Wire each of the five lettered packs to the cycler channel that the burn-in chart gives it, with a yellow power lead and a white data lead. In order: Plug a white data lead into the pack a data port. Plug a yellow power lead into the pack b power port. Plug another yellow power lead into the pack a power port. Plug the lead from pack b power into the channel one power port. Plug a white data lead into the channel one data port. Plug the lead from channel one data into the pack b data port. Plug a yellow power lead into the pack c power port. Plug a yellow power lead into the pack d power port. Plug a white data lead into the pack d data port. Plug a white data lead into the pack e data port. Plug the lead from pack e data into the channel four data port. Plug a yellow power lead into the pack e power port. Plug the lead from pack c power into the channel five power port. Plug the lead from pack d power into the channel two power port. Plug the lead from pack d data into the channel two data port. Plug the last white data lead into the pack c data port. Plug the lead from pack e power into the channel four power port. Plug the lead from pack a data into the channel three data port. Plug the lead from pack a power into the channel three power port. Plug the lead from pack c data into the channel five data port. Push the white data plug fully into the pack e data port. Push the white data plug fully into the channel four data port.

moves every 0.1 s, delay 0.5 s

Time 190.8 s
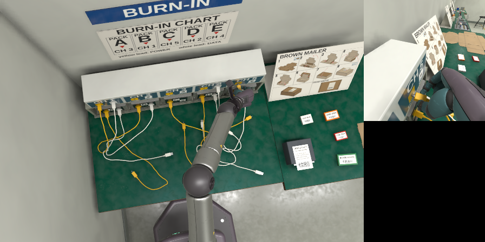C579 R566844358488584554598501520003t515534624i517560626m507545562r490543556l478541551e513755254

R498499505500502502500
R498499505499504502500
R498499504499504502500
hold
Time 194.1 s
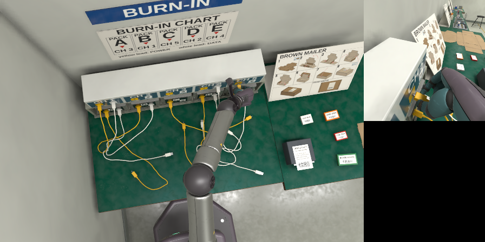C579 R566844359489586549599503516003t515535624i516560626m507545562r490543556l478541551e515757256

Rt505514495
hold
hold
Rt506522491i503478490m500500501
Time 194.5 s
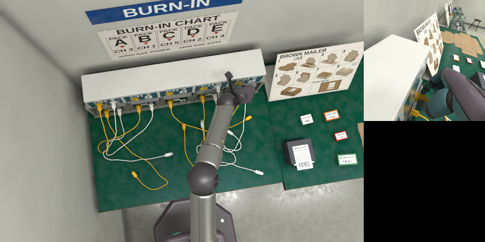C579 R566843360491592539599503516003t515535624i516560626m507545562r490543556l478541551e518759257

R498499502500501501500t507530486i505471485
R497499503500503502500i506471485
R497498505500504502500t507531486i506470486
R496498507500504502500m499500500
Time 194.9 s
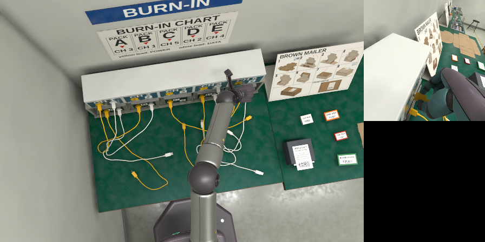C579 R566843360491592537599503516003t515535624i516560626m507545562r490543556l478541551e518759257

R496499508500504502500t507530486i506470485
R496499508501504502500
R496499508
R496499506501501501500
